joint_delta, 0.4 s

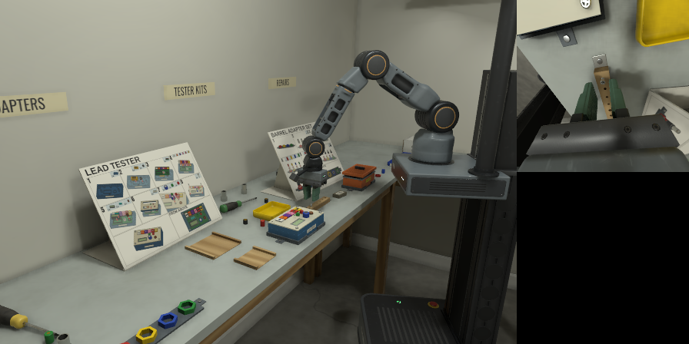R joints -15 49 103 0 29 132, 495 120 61, 0 0 -100, 89 -45 0, 23. Torso joints 584. Base. Camera 479 1469 540, 15 -95 -28, -99 -16 -1

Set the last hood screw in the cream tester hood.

R499533485500481501500 B500500500
